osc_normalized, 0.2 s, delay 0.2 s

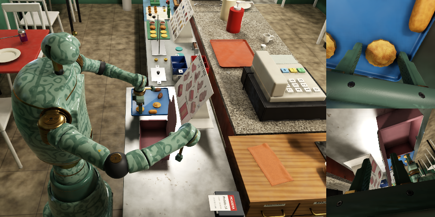R 566 -205 1064, -7 57 -82, -99 4 11, 35. L 412 301 836, 1 0 -100, 3 -100 0, 65. Base. Camera 384 -1093 2045, 9 75 -66, 99 -10 3

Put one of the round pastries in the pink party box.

[0.000, 0.000, 0.000, 0.000, 0.000, 0.000, 0.36, -0.005, -0.001, 0.001, -0.004, 0.001, 0.000, -0.07, 0.000, 0.000, 0.000]
